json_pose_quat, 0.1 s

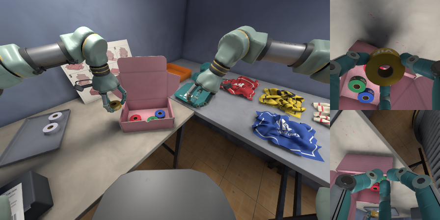R 481 -132 996, 6 35 -93, -93 37 8, 8, tips 0 -12 147, 10 6 147, -11 6 147. L 503 221 975, 2 1 -100, 49 87 2, 50, tips 0 33 146, 29 -17 146, -28 -17 146. Base. Camera 110 -2 1291, 74 -2 -67, -2 -100 0
{"right": {"position": [0.481, -0.132, 0.996], "rotation": [0.125, -0.546, 0.818, 0.132], "gripper": 0.008, "thumb": [0.000, -0.012, 0.147], "index": [0.010, 0.006, 0.147], "middle": [-0.011, 0.006, 0.147]}, "left": {"position": [0.503, 0.221, 0.975], "rotation": [0.007, 0.252, 0.968, 0.007], "gripper": 0.050, "thumb": [0.000, 0.033, 0.146], "index": [0.029, -0.017, 0.146], "middle": [-0.028, -0.017, 0.146]}, "base": [0.000, 0.000, 0.000]}

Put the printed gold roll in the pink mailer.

{"right": {"thumb": [0.000, -0.013, 0.147]}, "left": {"position": [0.522, 0.160, 0.975], "rotation": [0.029, 0.265, 0.964, 0.012], "gripper": 0.035, "thumb": [0.000, 0.023, 0.143], "index": [0.017, -0.009, 0.142], "middle": [-0.017, -0.010, 0.142]}}
